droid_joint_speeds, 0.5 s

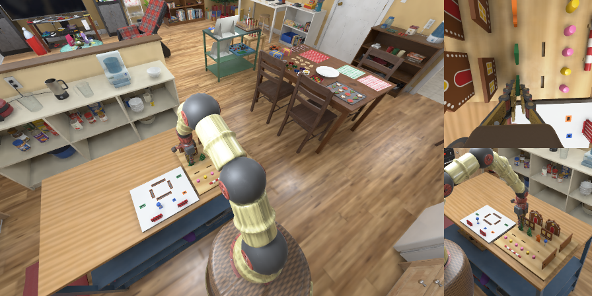R joints 5 38 28 79 1 35 88, 665 -58 927, 0 1 -100, -100 6 0, 7. Torso joints 361. Base. Camera 42 147 1846, 50 -36 -78, -58 -81 0

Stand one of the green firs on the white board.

[-0.07, -0.12, 0.00, 0.08, 0.00, 0.04, 0.07, 1.00, 0.000, 0.000, 0.000, 0.000]
